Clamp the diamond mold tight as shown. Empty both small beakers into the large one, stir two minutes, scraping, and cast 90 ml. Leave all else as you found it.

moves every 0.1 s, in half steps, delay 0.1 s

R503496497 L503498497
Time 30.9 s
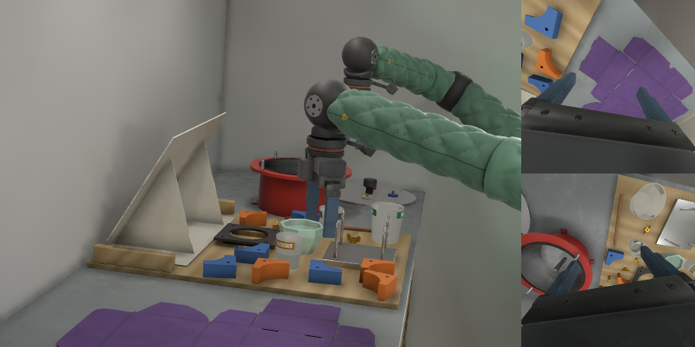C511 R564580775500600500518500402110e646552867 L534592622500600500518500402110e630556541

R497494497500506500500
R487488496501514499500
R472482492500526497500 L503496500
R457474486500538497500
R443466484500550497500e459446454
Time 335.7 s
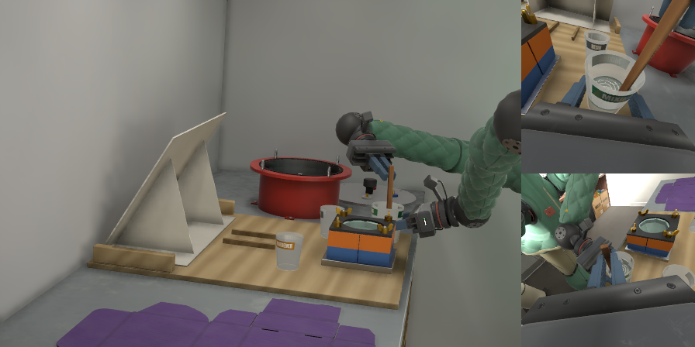C511 R585596757535537414407499462011e681601851 L581623750411532531533500594067e623539625

R504496499
R508496494
R524496484
R532498467
R514498440
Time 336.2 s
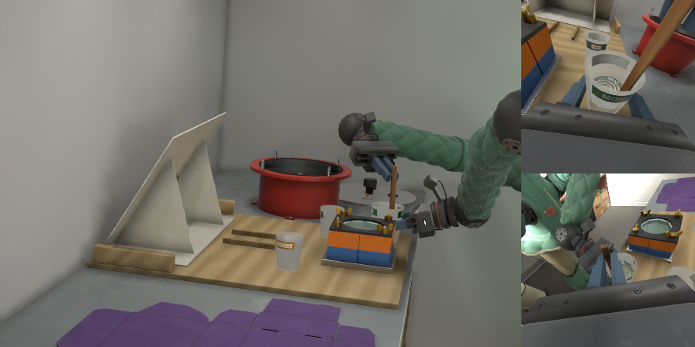C511 R588596755534537414407499462011e682600851 L581623750411532531533500594067e623539625

R487498425500500497500
R463498438
R457498469
R470496507
R489496537
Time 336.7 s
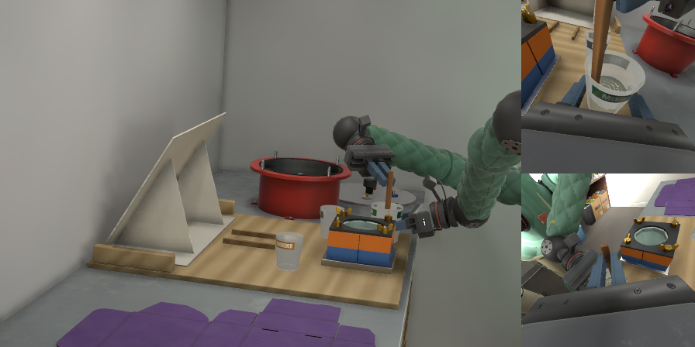C511 R582596743535537414407501462011e671610846 L581623750411533531533500594067e623539625

R513496561
R530498566
R540496551
R540496525501500501500
R527498496
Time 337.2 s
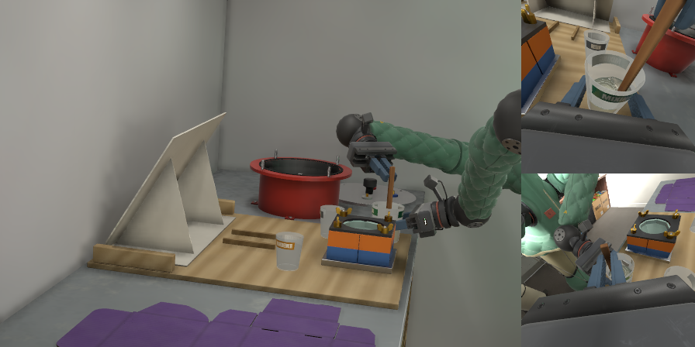C511 R587596757534537414407500463011e681602851 L581623750411532531533500594067e623539625

R508498472
R481498451
R464498442
R454498452
R457496475
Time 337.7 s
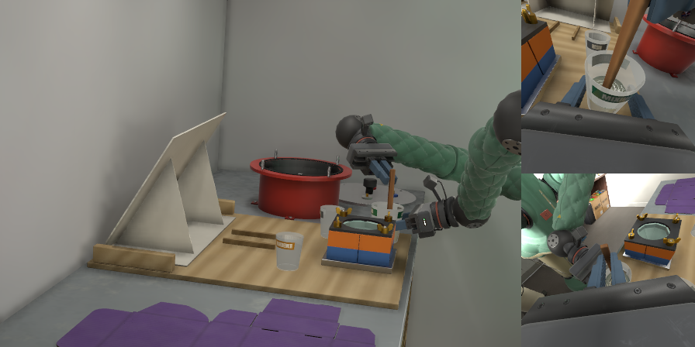C511 R584596748535537414407500463011e676607849 L581623749411532531533500594067e623539625

R476496504
R499496527
R529496542
R551496542
R562498528
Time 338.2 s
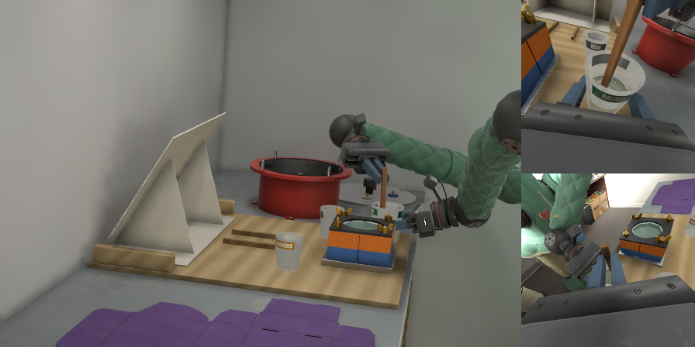C511 R582596752534537413407499463011e673609847 L581623750411532531533500594067e623539625

R554498508
R534498488
R505498474
R473498468
R449498469
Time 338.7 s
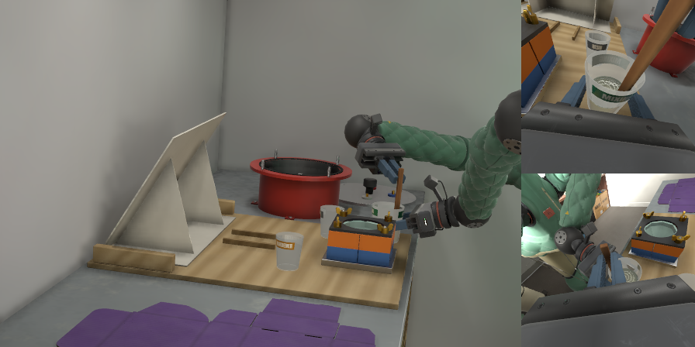C511 R590596751534537414407499463011e684599852 L581623749411532531533501594067e623539624

R436498482
R443496501
R469496514
R500496520
R536496521
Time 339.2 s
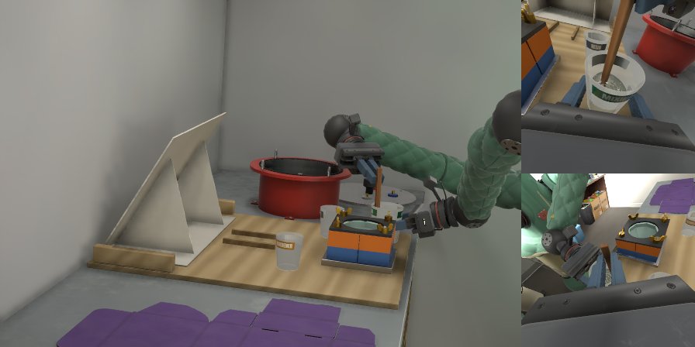C511 R577596751535537414407500463011e669613845 L581623750411532531533500594067e623539625

R561496512
R571496497
R565498480
R538498470
R507498473
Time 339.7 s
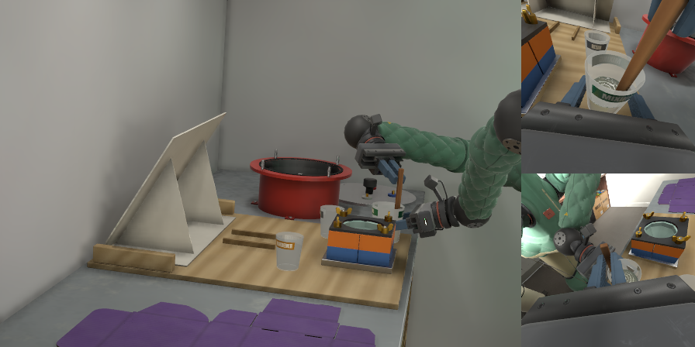C511 R591596750534537414407499463011e683600852 L581623749411532531533501594067e623539625

R469498486
R443498503
R432498518
R442496527
R466496529
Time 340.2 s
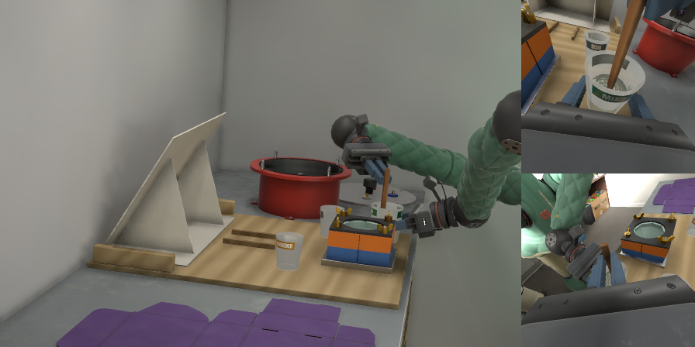C511 R580596751535537414407500463011e673611847 L581623750411532531533500594067e623539625

R499496521
R534496505
R558496487
R568496465
R560498450
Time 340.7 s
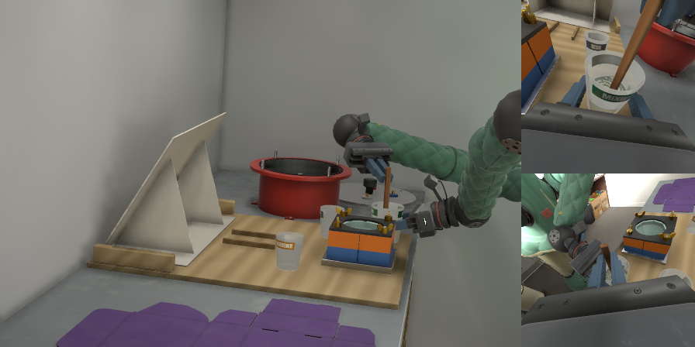C511 R585596753534537414407499463011e677608849 L581623750411532531533501594067e623538625

R536498452
R510498465
R475498497
R451498527
R442496550
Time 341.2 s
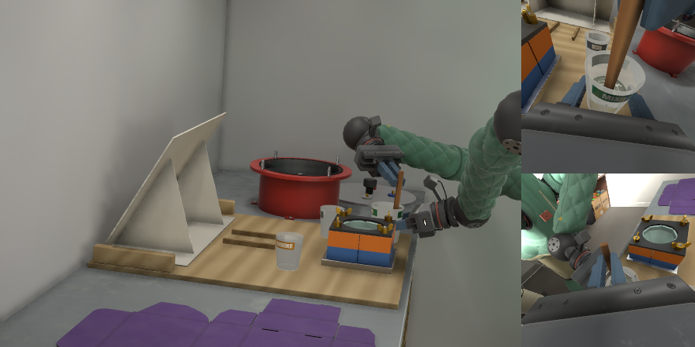C511 R587596746534537414407500463011e678607849 L581623749411532531533500594067e623539625

R452496554
R475496548
R499498533
R528498500
R545496468
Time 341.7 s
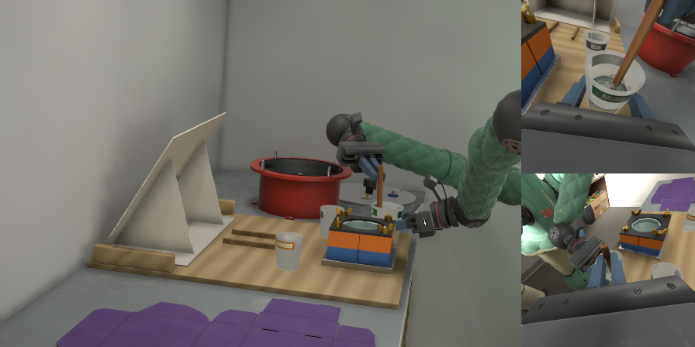C511 R580596758534537414407500463011e674611847 L581623750411533531533501594067e623539625

R552496439
R545498426
R526498430
R504498453
R480498500
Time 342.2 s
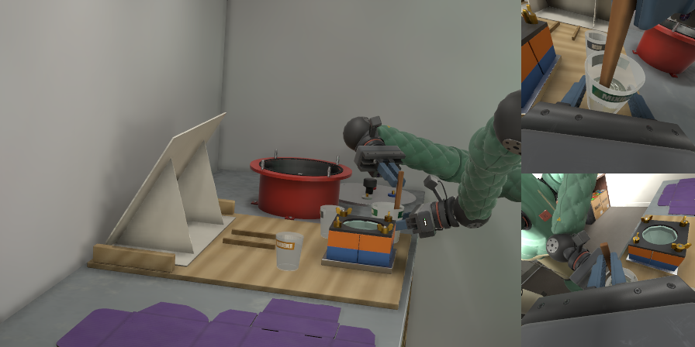C511 R589596743535537414407500463011e677608849 L581623749411532531533500594067e623539625

R465496541
R465496570
R475498574
R494498561
R509498537
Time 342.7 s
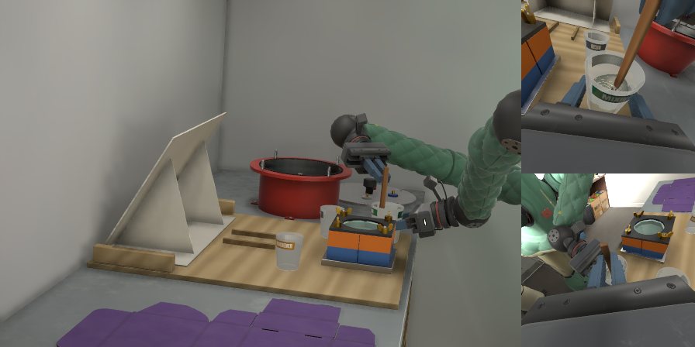C511 R581596756534536413407499463011e675610848 L581623750411532531533500594067e623539625

R523496500
R528496463
R526498430
R518498416
R504498428
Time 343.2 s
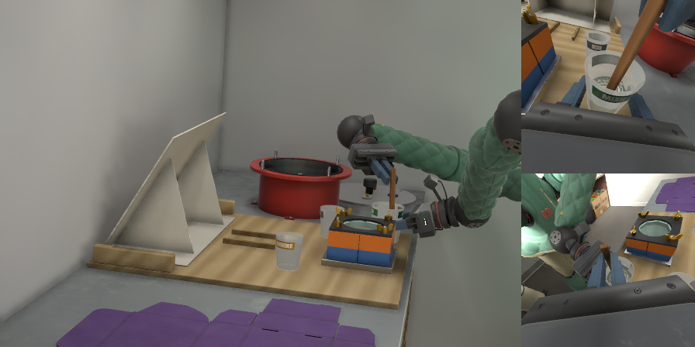C511 R586597749535537414407500463011e678608849 L581623749411532531533500594067e623539625

R490498453
R473498499
R465498541
R472498574
R491498578
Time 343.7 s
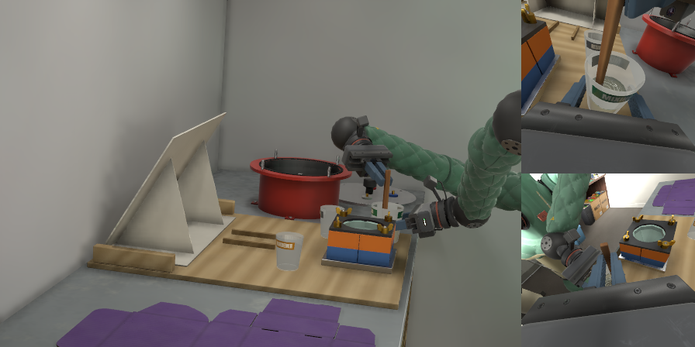C511 R581597748535536414407500463011e671615845 L581623750411532531533500594067e623539625

R522498555
R543496519
R535496501
hold
hold
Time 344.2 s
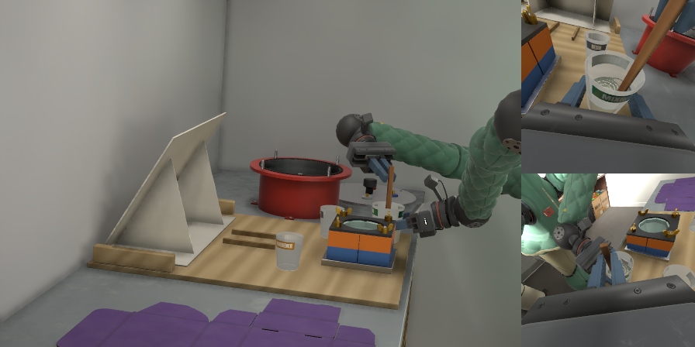C511 R586596756534537414407499463011e680606850 L581623749411532531533500594067e623539625

hold
hold
hold
hold
R531498486
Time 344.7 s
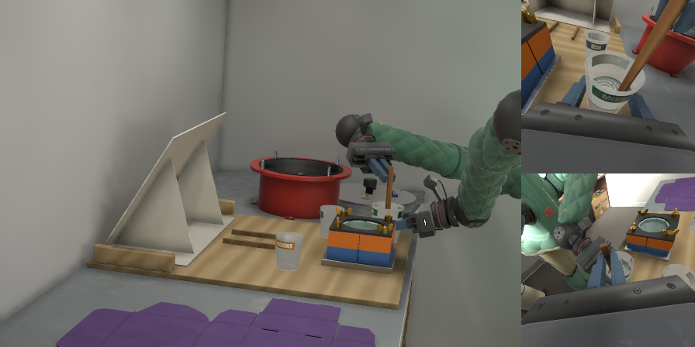C511 R585596757534537414407499463011e680606850 L581623750411532531533500594067e623539625

R551498468501500499500
R538496442
R502496426
R461498440
R433498474
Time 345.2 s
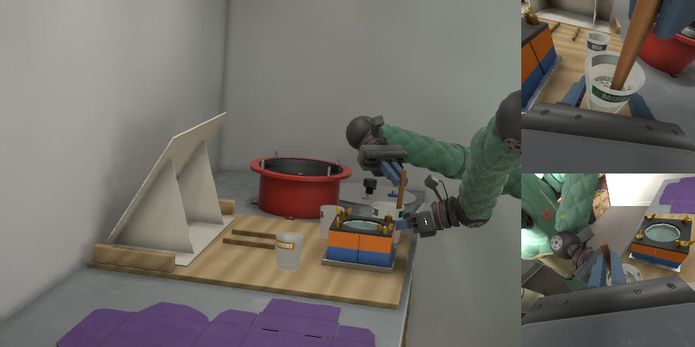C511 R590596745535538414407500463011e680606850 L581623749411532531533501594067e623539625

R432494520
R451492556e473516485
R487490574
R522492572
R554492545
